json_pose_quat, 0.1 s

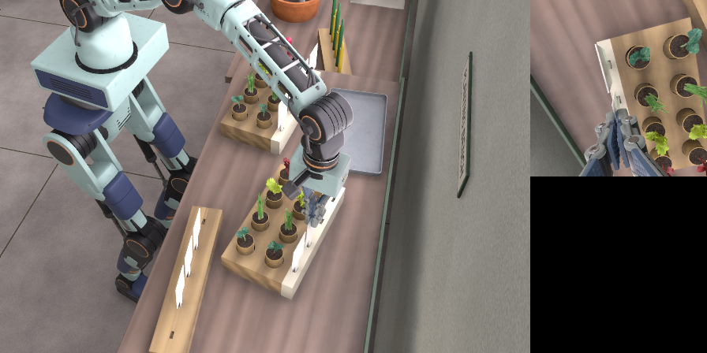R 648 -216 157, -1 1 -100, -100 4 1, 0. Camera 823 -858 1091, -25 58 -77, 92 40 0
{"arm": {"position": [0.648, -0.216, 0.157], "rotation": [0.001, 0.692, -0.722, -0.006], "gripper": 0.000}}

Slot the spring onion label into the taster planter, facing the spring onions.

{"arm": {"position": [0.648, -0.217, 0.151], "rotation": [0.002, 0.692, -0.722, -0.008]}}
